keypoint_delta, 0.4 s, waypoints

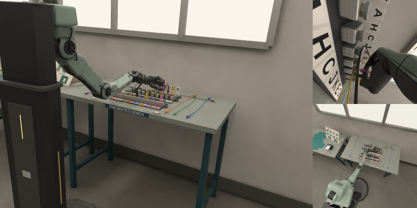R 95 464 1813, 86 37 -35, 43 -14 89, 0, tips 22 42 128, 25 67 130, 8 54 76, -14 51 67. Base. Camera 1400, 2 31 95, 100 -7 0

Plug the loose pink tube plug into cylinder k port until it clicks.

R500503500498500497502498505t503517491i504484490m500500500r500500500
